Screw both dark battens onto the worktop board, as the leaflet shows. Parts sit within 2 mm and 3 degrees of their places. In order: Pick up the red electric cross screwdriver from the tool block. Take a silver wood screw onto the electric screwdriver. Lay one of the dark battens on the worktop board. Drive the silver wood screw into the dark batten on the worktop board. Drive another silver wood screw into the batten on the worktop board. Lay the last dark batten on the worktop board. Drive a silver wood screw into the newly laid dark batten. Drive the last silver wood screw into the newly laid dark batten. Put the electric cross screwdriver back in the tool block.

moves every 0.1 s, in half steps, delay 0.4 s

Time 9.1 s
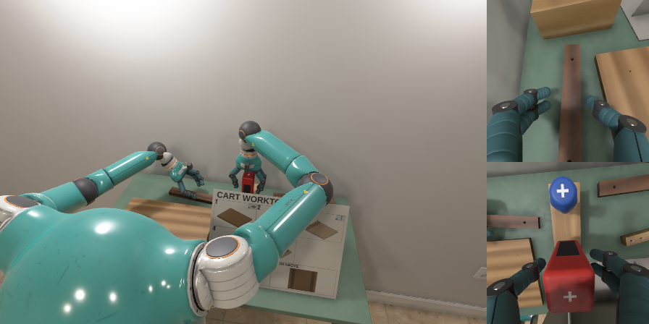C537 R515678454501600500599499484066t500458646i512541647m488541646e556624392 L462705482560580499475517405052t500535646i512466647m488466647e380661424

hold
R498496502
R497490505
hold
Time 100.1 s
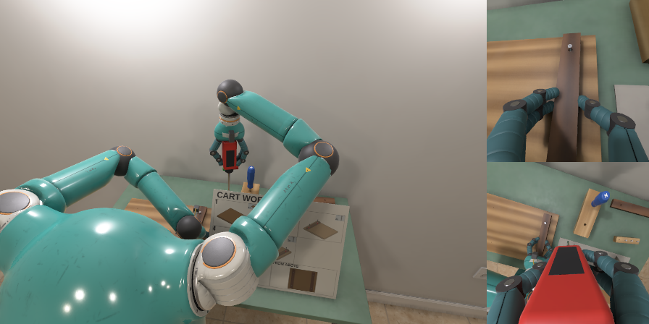C537 R498635439499600503598500521035t500474645i512526646m488526646e554596391 L468707427492579560598517491028t500522646i512479647m488474646e416632430

hold
L500510498
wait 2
R488508503
R475522508t500534484i500472490m500471489
R460538513
R448548516
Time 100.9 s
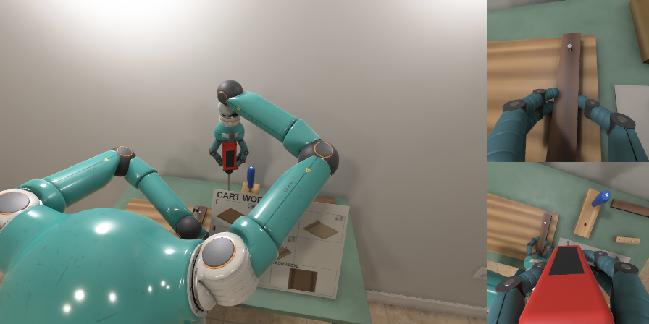C537 R498635439499600503598500521035t500474645i512526646m488526646e554596391 L468708427492579561598517492028t500522645i512479647m488474646e416632430

R440556515500500502500
R436558518
R434560519
R436558516502500502500
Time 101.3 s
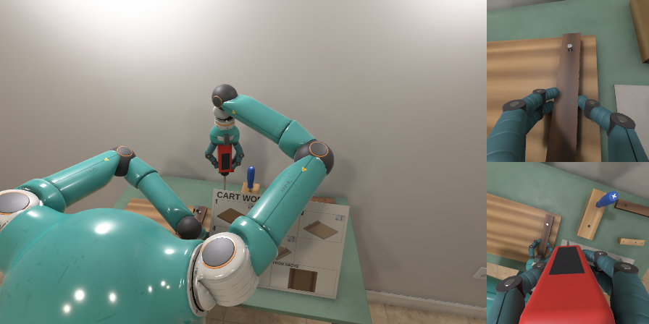C537 R493640441499600503598500521035t500474645i512526646m488526646e551598394 L468708427492579561598517492028t500522645i512479647m488474646e416632430

R448558514
R461554511
R479544507
R493530504
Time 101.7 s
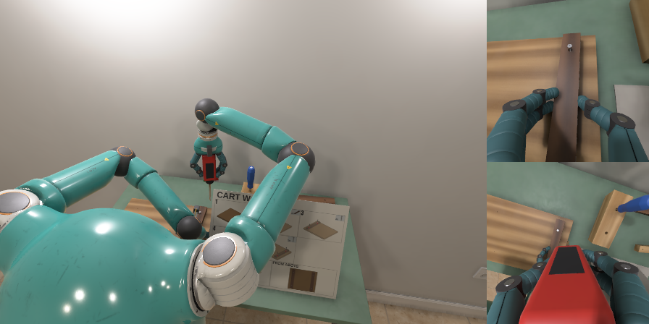C537 R478655445499600503598501521035t500474645i512526646m488526646e539606403 L468708427492579560598517492028t500522645i512479647m488474646e416632430

R500516502
R500504500
hold
hold
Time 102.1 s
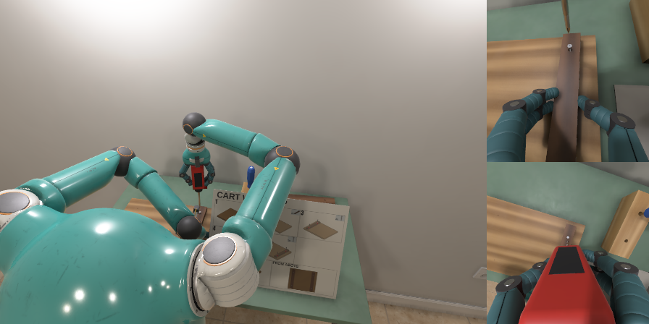C537 R470666447498600503598501521035t500474645i512526646m488526646e535612405 L468708427492579560598517492028t500522645i512479647m488474646e416632430

R500502502
R499510506500502498500
R498516509
R497518507500500498500
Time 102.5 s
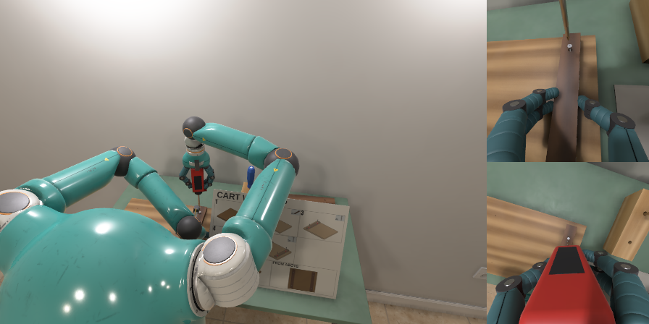C537 R470667447498600504598501521035t500474645i512526646m488526646e535612405 L468708427492579560598517492028t500522645i512479647m488474646e416632430

R499516504
R500514502 Lt500487496m500513496
R500512502
R500512500
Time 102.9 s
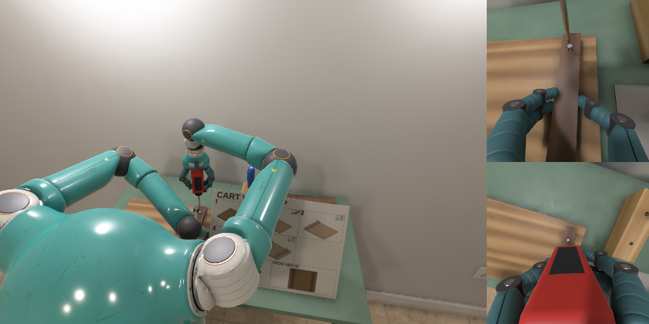C537 R470671448499600503598500521035t500474645i512526646m488526646e533614406 L468708427492579560598517492028t500522645i512479647m488474646e416632430

hold
R502512500
hold
R502510502
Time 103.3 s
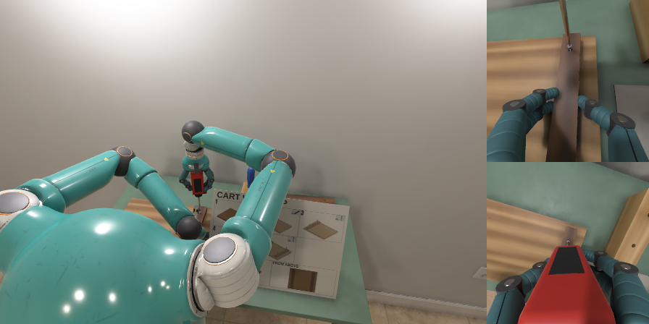C537 R470672448499600504598500521035t500474645i512526646m488526646e533614406 L468708427492579561598517492028t500522645i512479647m488474646e416632430

hold
hold
hold
hold
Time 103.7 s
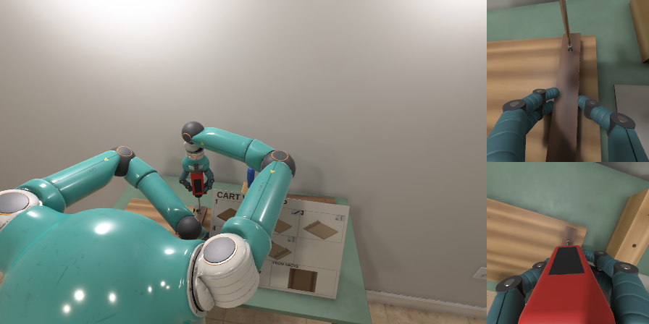C537 R470672448499600504598500521035t500474645i512526646m488527646e533615406 L468708427492579561598517492028t500522645i512479647m488474646e416632430

hold
hold
hold
R500510500
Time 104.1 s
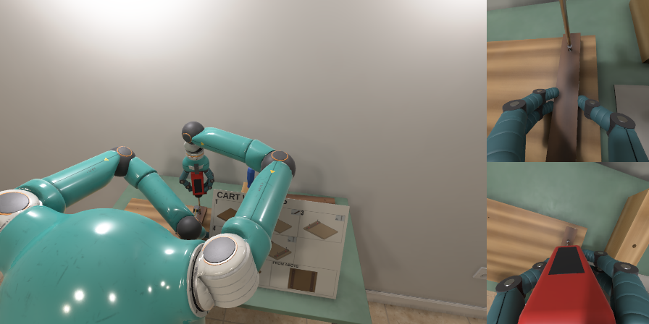C537 R470673448499600504598500521035t500474645i512526646m488527646e533615406 L468708427492579561598517492028t500522645i512479647m488474646e416632430

R500516500
R502520500
R502522500
Rt500534483m500472490
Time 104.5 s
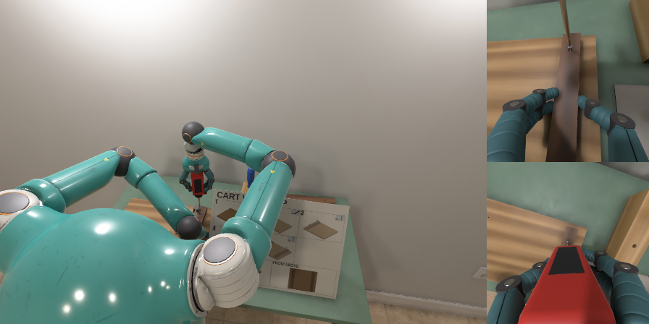C537 R470673448499600504598500521035t500474645i512526646m488527646e533615406 L468708427492579561598517492028t500522645i512479647m488474646e416632430

R502522500 L500512498
R502524500
hold
L500510498
